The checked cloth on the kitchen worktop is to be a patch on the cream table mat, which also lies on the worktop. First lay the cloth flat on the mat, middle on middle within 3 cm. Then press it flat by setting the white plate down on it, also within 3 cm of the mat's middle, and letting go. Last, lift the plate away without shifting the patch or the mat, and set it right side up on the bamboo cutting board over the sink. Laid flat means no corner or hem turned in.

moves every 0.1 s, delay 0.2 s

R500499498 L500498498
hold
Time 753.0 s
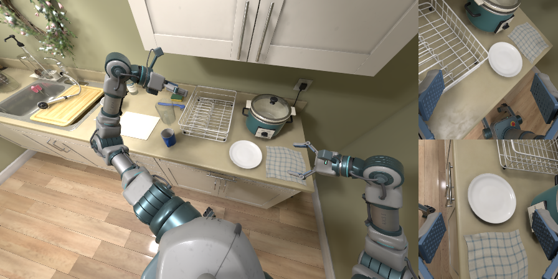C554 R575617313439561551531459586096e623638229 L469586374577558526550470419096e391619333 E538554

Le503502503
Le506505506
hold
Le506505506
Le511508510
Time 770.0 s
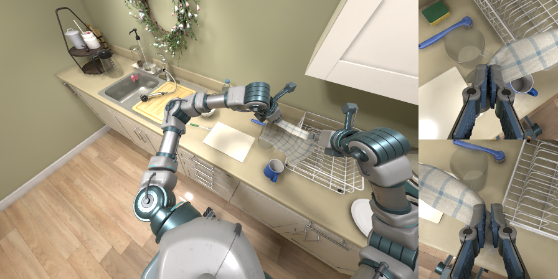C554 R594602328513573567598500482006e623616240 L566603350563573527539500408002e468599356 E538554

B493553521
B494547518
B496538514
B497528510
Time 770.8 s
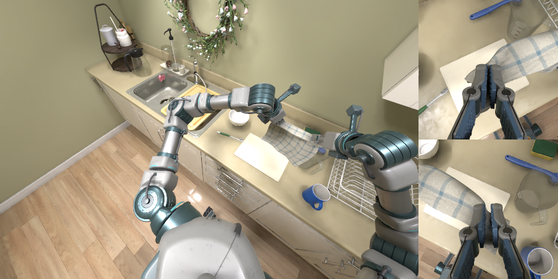C554 R597602325513573567598499481006e625617238 L569604348563573527540499408002e471598355 E538554

hold
hold
hold
hold
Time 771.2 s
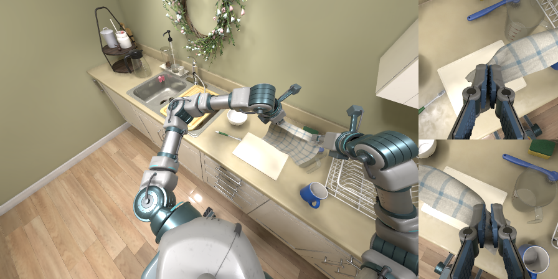C554 R596602327512573567598501482006e620617242 L568603349562573527540501408002e466598358 E538554

hold
hold
hold
R500499498 L500498498 B500500500
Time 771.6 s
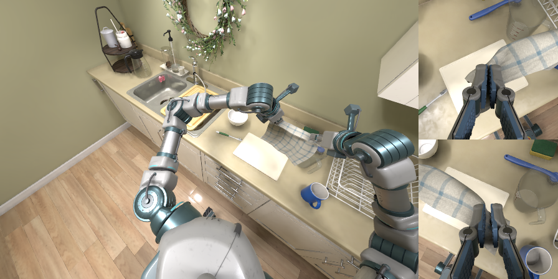C554 R595602327513573567598500482006e621617242 L567603350563573527540500408002e466599358 E538554

hold
R500498498
R500498498 L499499499
hold
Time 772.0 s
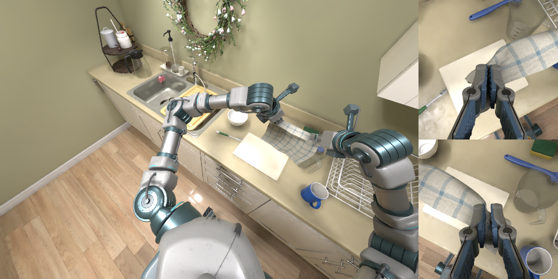C554 R595602327513573567598500481006e620617242 L567603350563573527540500408002e465599358 E538554

hold
hold
hold
hold
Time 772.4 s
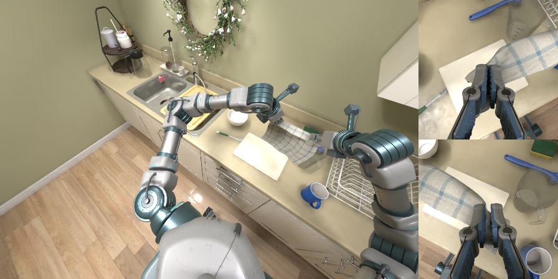C554 R595602327512573567598500482006e620617242 L567603350563573527540500408002e465599358 E538554

hold
hold
hold
hold
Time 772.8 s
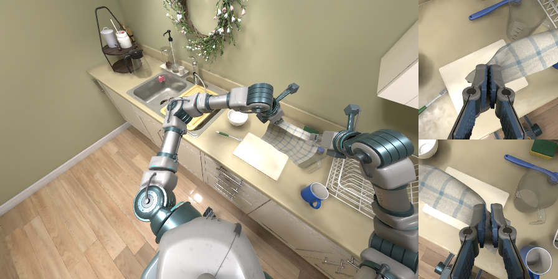C554 R595602327512573567598500482006e620617242 L567603350563573527540500408002e465599358 E538554

E497500
E479500
E449500
E416499
E391499
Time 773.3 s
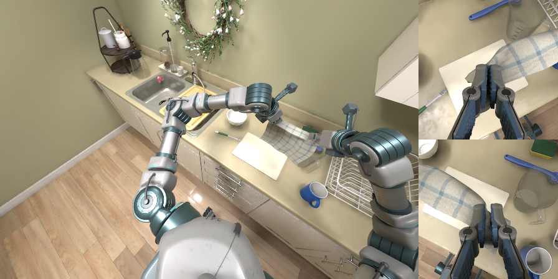C554 R593602329511573567599500484006e620617245 L564603351562573529542500409002e463599357 E537554

E381499
E388499
E413499
E447499
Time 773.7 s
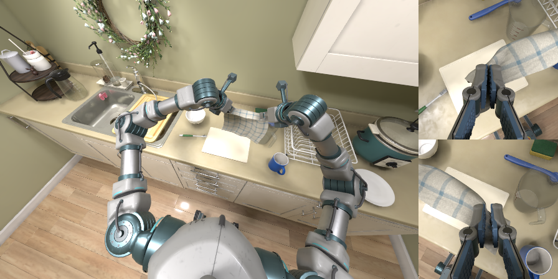C554 R546602361483573566597500525006e605617294 L511604369545573551575500434002e415599333 E513554

hold
hold
hold
hold
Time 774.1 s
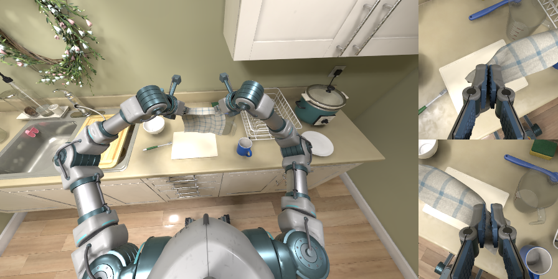C554 R506602370464573558585500553006e582617324 L470604368528573562591500459002e389599305 E495554

hold
hold
R495503511 L494503510
R489508524500499500500 L487508523500499500500
R484513535 L481513534
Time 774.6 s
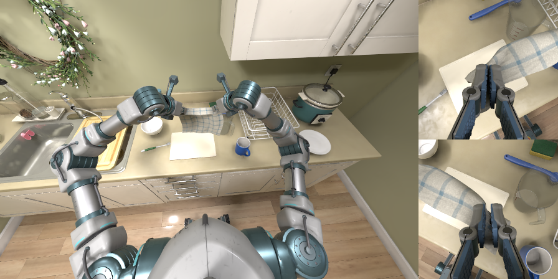C554 R504603371463573558584500554006e581617325 L469604368527573563592500460002e389599304 E495554

R480516541500499499500 L478515541500499501500
R479516544500498499500 L476517543500498501500
R480515544 L476516543
R480516543501499499500 L476516543501498500500
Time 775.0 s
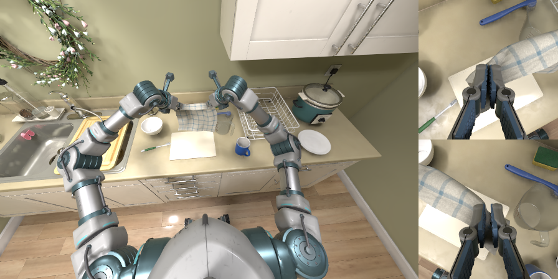C554 R497609387462574556583501555006e574618327 L461610384526574562592500461002e389603305 E495554

R481516543501499499500 L476516543500497501500
R480517543501498500495 L478517542
R481519542501498500500 L481520540501498501500
R487528536 L486528533
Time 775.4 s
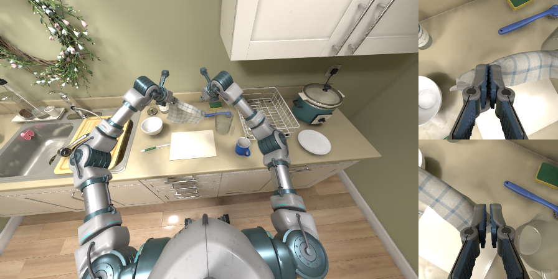C554 R488617407462575554582500557004e561616329 L451618403525575562593499464002e394607308 E495554

R493536525 L492536523
R499534506 L499534503
R501519495 L503518493
L502503494501500500500
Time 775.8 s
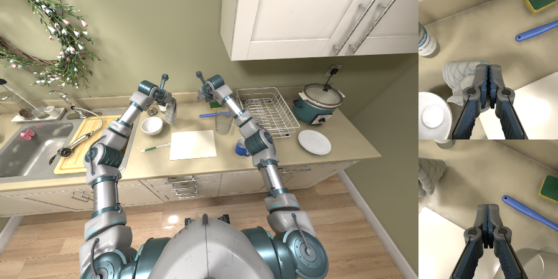C554 R483630421461575554581500558000e548615329 L446633416523575562594500465002e401612312 E495554

hold
hold
hold
hold
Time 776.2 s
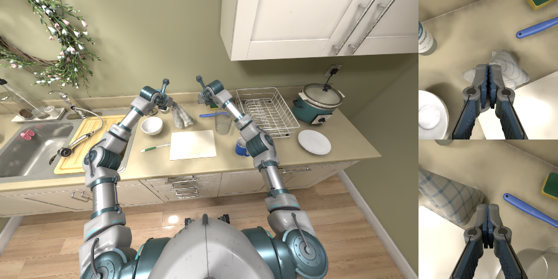C554 R483633420461574555581500558000e550620329 L446635415523574563594500465002e398615311 E495554

hold
hold
hold
hold
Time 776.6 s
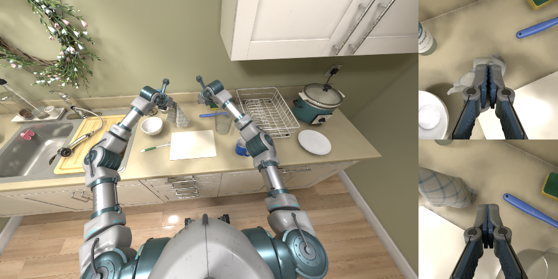C554 R483634420461574555581500558000e550620329 L446635415523574563594500465002e398615311 E495554

hold
L501498498
hold
hold
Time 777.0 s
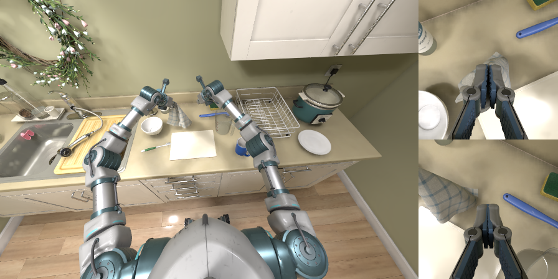C554 R483634420461574555581500558000e550620329 L446635415524574563594500465002e398615311 E495554

hold
hold
hold
hold
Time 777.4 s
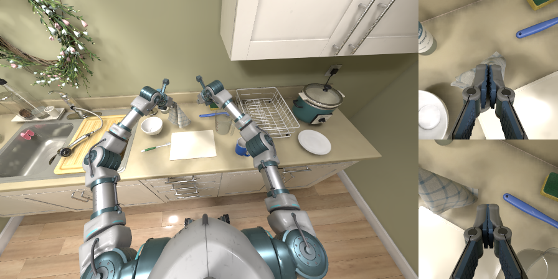C554 R483634420461574555581500558000e550620329 L446635415523574563594500465002e398615311 E495554

hold
hold
hold
hold
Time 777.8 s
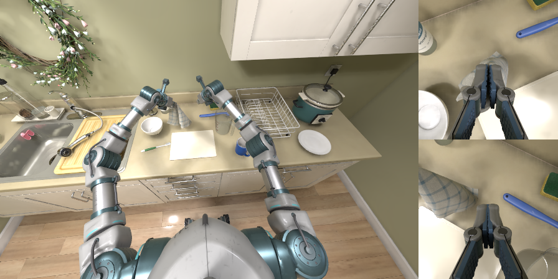C554 R483634420461574555581500558000e550620329 L446635415523574563594500465002e398615311 E495554

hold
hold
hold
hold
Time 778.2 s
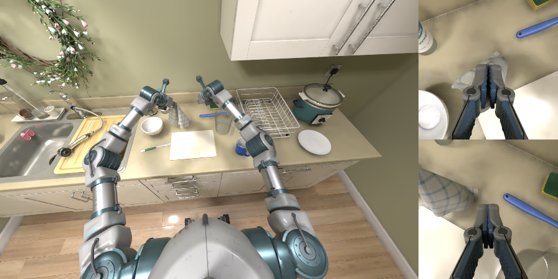C554 R483634420461574555581500558000e550620329 L446635415523574563594500465002e398615311 E495554

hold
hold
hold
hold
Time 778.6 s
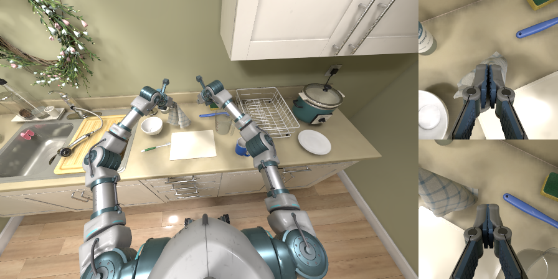C554 R483634420461574555581500558000e550620329 L446635415523574563594500465002e398615311 E495554

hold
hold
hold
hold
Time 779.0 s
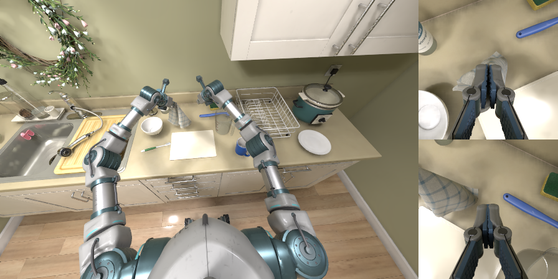C554 R483634420461574555581500558000e550620329 L446635415523574563594500465002e398615311 E495554

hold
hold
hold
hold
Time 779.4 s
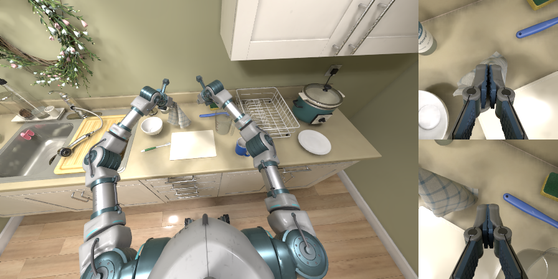C554 R483634420461574555581500558000e550620329 L446635415523574563594500465002e398615311 E495554

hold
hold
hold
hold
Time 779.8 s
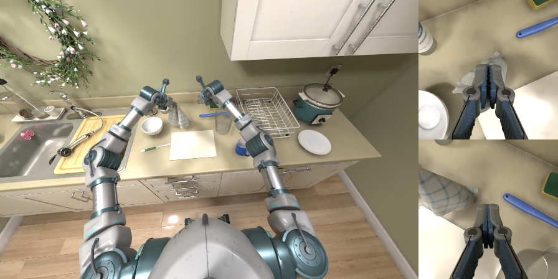C554 R483634420461574555581500558000e550620329 L446635415523574563594500465002e398615311 E495554

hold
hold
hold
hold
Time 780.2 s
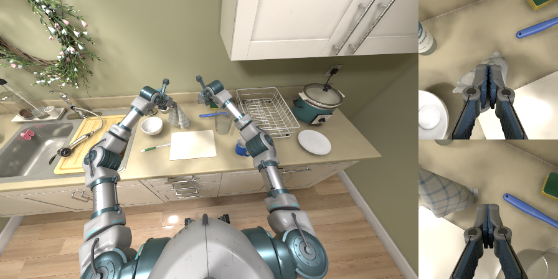C554 R483634420461574555581500558000e550620329 L446635415523574563594500465002e398615311 E495554

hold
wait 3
R503498492501500501540 L502494496498496499500
R505498485502501501540 L503490494496491497500
R507499481503502502540 L504487492495487496500
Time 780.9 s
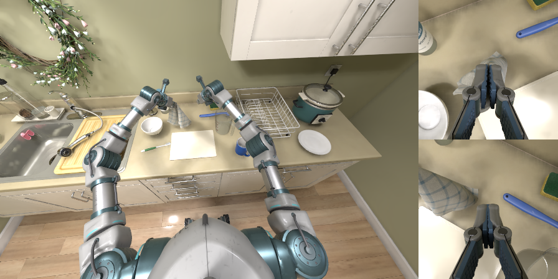C554 R483633420461574555581500558000e550620329 L446635414523574563594500466002e398615311 E495554

R508499478503502503534 L505486490494485496500
R509499474504502503500 L505484490493484496500
R509499472504502502500 L504485490493484495500
R509499471504501502500 L504485489493484495500
